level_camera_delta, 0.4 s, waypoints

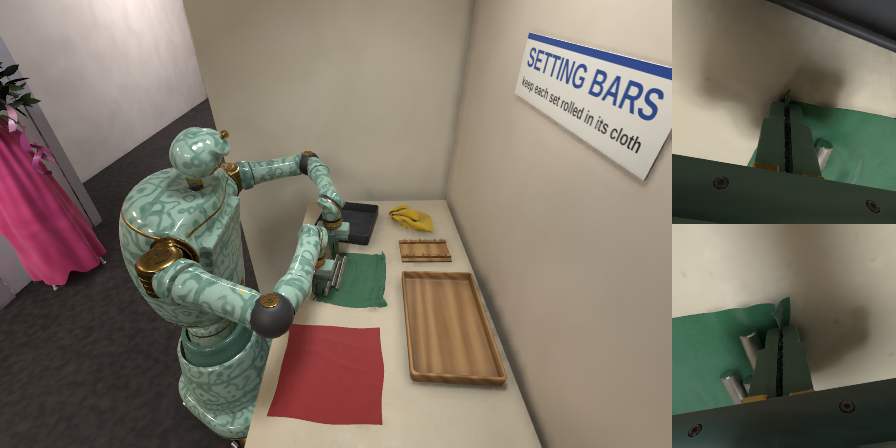R -100 773 743, -1 100 0, -97 -1 22, 2. L -47 772 933, 0 100 0, 98 0 -18, 2. Base. Camera 786, -3 57 82, 100 5 0

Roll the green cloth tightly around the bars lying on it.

R500497500500500500501 L497497501500499501501 B500500500
